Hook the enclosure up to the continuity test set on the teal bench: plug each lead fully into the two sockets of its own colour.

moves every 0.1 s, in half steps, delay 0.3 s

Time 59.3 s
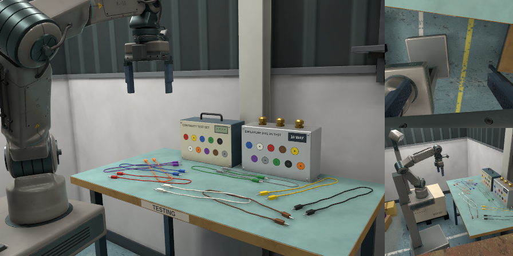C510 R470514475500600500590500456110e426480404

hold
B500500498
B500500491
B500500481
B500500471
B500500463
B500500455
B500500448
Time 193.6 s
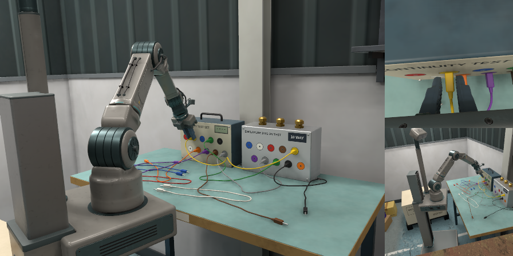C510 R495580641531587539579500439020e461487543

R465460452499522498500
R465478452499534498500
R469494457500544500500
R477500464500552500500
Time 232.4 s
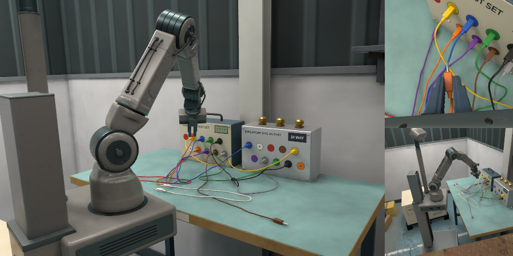C510 R499570602497587550600500506011e488470501

R604500420499522498500
R604500420499524498500
R606500419500524500500
R608500418498522501500
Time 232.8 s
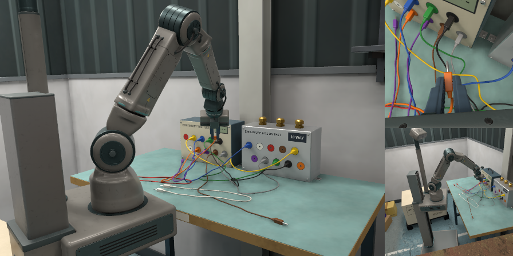C510 R523570584505586550599500489011e493469488

R608500418498522501500
R607502421499524498500
R609504426499524498500
R615510439500526500500
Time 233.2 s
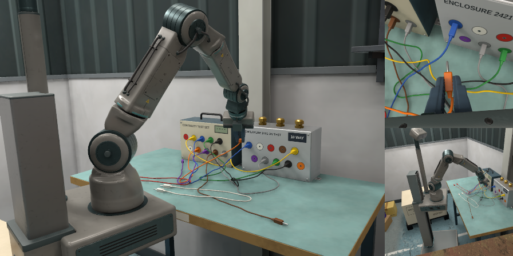C510 R546570567514587548596500472011e496470479

R621522456500528500500
R615538487499528498500
R602554511499526498500
R567572518499518498500
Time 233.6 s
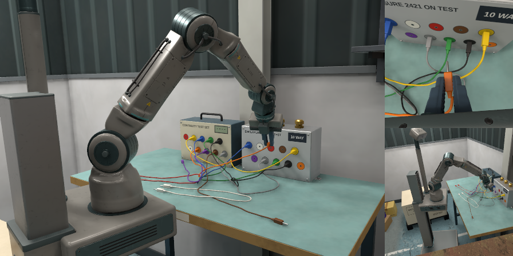C510 R571571552522587545589500455011e503475474

R534584513
R513572509502504499500
R503554507
R499528503
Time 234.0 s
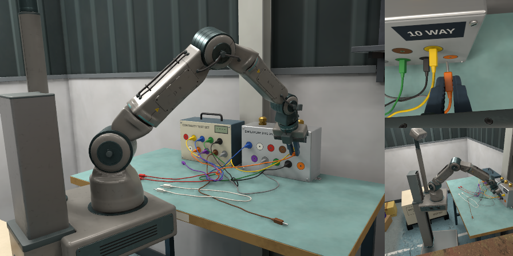C510 R592582552530587539580500440011e515487483

hold
hold
hold
R500498504
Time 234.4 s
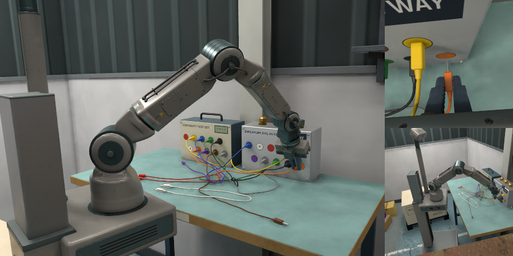C510 R594594553531586540579500438011e520493485

R502498510
R508500512
R510504513
R510504513
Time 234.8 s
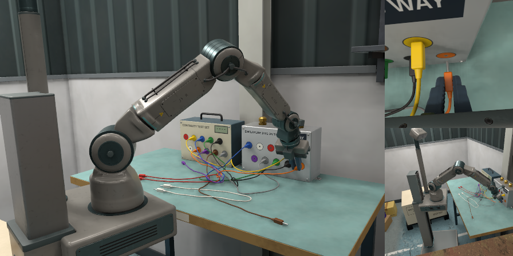C510 R594594553531586540579500438011e520493485

R510502513
hold
R502500505
hold
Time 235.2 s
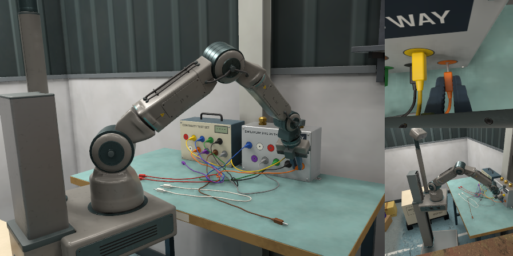C510 R596595556531587539579500438011e521495488

R502500504
R502500505
R509500511
R515500518
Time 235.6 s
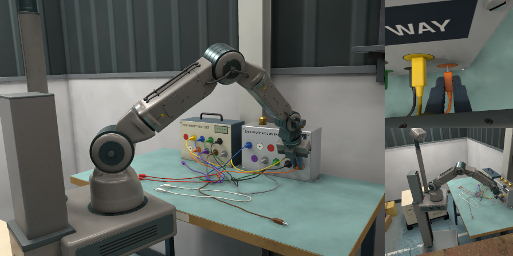C510 R596594557531587539579500438011e521496488

R515500519
R519500522501500497500
R518500520
hold
